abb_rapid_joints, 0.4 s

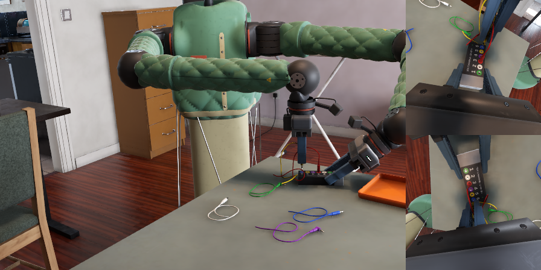R joints 89 -2 -91 67 89 -89 -13, 831 275 61, 0 0 -100, 99 -13 0, 6. L joints 89 55 -103 80 146 -68 88, 852 343 20, -10 -78 -61, -99 13 0, 45. Torso joints 546. Camera 1970 143 479, -95 -10 -29, -8 99 -7
T_ROB_R: MoveAbsJ [89.1,-2.5,-90.6,66.8,88.9,-88.9,-13.3], vmax, fine, tool0;
T_ROB_R: g_MoveTo 5.6;
T_ROB_L: MoveAbsJ [88.7,55.4,-103.2,79.8,146.0,-67.9,88.2], vmax, fine, tool0;
T_ROB_L: g_MoveTo 44.6;
Set_torso [545.7];

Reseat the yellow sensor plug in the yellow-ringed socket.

T_ROB_R: MoveAbsJ [89.1,-3.1,-90.5,65.9,88.9,-89.0,-13.5], vmax, fine, tool0;
T_ROB_R: g_MoveTo 0.0;
T_ROB_L: MoveAbsJ [88.5,55.3,-103.3,79.7,146.0,-67.8,88.1], vmax, fine, tool0;
T_ROB_L: g_MoveTo 34.7;
